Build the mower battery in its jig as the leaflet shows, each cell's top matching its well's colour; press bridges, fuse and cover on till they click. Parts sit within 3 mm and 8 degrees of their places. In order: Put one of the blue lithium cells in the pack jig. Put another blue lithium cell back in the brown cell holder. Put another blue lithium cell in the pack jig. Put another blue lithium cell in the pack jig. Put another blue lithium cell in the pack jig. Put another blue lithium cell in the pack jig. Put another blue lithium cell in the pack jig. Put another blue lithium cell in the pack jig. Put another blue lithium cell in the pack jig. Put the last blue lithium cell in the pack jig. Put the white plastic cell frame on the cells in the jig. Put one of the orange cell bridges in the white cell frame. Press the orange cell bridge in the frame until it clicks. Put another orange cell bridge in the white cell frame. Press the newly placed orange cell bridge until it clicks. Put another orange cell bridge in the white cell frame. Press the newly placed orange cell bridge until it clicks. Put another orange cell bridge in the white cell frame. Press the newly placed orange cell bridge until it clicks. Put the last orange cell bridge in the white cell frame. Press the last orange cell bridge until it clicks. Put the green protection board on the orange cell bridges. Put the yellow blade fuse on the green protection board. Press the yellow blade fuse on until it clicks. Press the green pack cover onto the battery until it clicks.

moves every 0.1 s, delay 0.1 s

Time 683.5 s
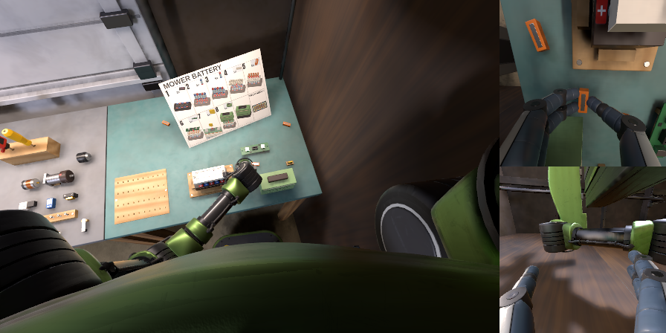C569 R561629231503401487510513401126t500425646i512574647m488574647e566614175 L500724320504600497484504599009t500514645i512487646m488488647e448653238 E493568

L491486511498464480500
L492485512498462478500
L493485513498461477500
L495484514498462477500
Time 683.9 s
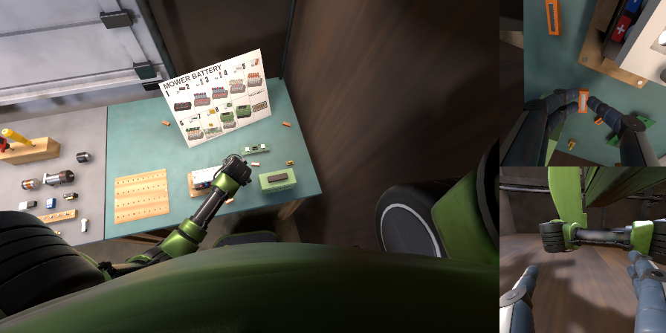C569 R561629231503401487510513401126t500425646i512574647m488574647e566614175 L498719324527596500450514586009t500514645i512487646m488488647e446653236 E493568

L498484515498462477500
L499485516497462477500
L500485516497462477500
L500486517496462477500
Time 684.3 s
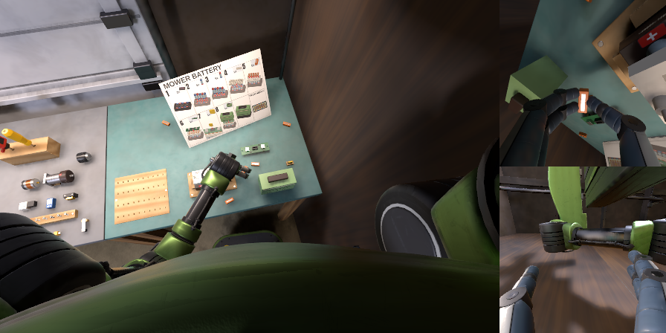C569 R561629231503401487510513401126t500425646i512574647m488574647e566614176 L497714329549586515424533556009t500514645i512487646m488488647e445653234 E493568

L499486517496462477500
L497487517495461477500
L495487518495461477500
L492487518494461478500
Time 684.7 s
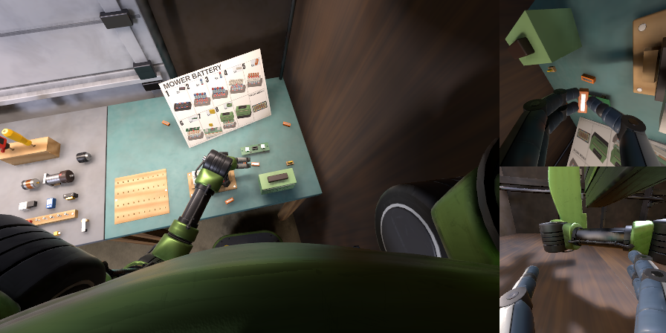C569 R561629231503401487510513401126t500425646i512574647m488574647e566614175 L497709335559572537420557517009t500514645i512487646m488488647e445653233 E493568

L489487518494461478500
L485488516493461479500
L483489515492461479500
L480490513492461479500
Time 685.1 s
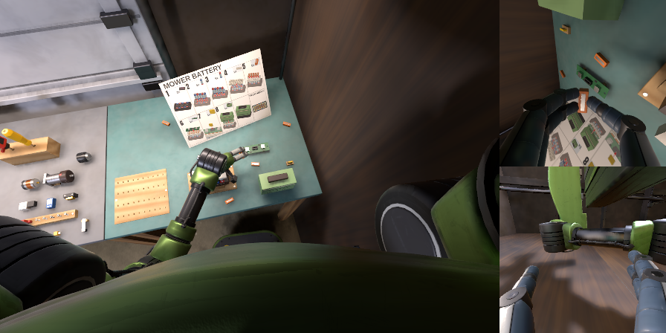C569 R561629231503401487510513401126t500425646i512574647m488574647e566614175 L494704342554561559438576479009t500514645i512487646m488488647e445653232 E493568

L479491511491461480500
L477493509490461480500
L477494506489461481500
L476496503489461481500
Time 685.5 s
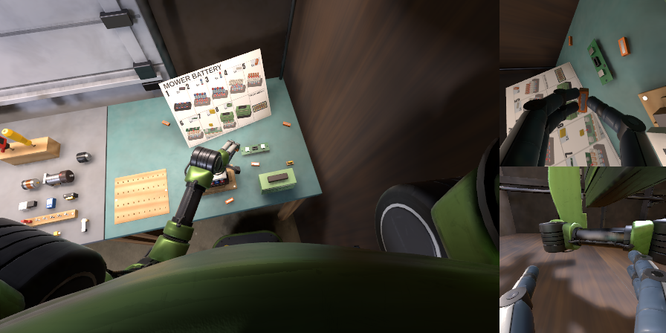C569 R561629231503401487510513401126t500425646i512574647m488574647e566614175 L487701346537556574475583449009t500514645i512487646m488488647e445653231 E493568

L475499500488461482500
L474500497487461482500
L474501495486461483500
L476501492485461483500
